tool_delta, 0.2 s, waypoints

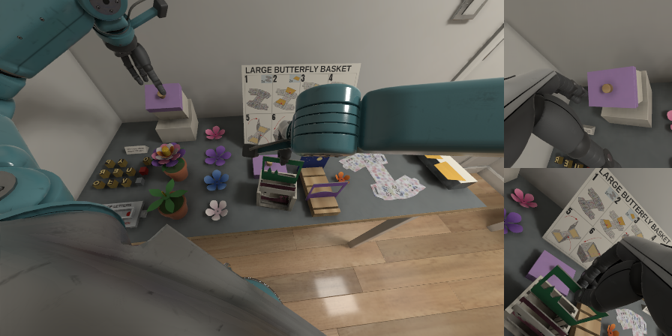R 76 310 268, 0 100 5, 9 -5 100, 0, tips 15 40 124, 21 53 125, 4 52 125. L -274 224 461, 14 99 6, 72 -6 -69, 96, tips 15 12 123, 21 -106 124, 4 -106 125. Base. Camera 509, 0 79 61, 100 0 0

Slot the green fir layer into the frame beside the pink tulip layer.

R500500509500500500500t499509497i500495498m500496498 L500500500 B500500500
